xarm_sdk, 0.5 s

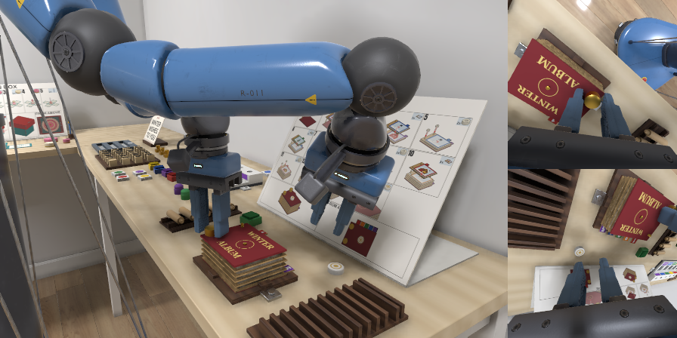R 605 -226 113, -11 49 -86, -88 35 32, 24. L 423 -154 69, 0 0 -100, -90 44 0, 29. Base. Camera 532 -716 317, -6 96 -26, 100 6 -2
right.set_servo_cartesian([604.6, -226.3, 113.5, 159.8, 23.3, -120.0])
right.set_gripper_position(213)
left.set_servo_cartesian([423.4, -153.9, 68.6, -179.9, -0.1, -116.4])
left.set_gripper_position(266)
base.move(0.0, 0.0, 0.0)

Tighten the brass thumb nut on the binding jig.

right.set_servo_cartesian([604.6, -226.4, 113.4, 159.8, 23.3, -120.0])
left.set_servo_cartesian([423.4, -154.2, 68.7, -180.0, 0.0, -59.5])
left.set_gripper_position(112)
base.move(-0.1, 0.1, 0.0)
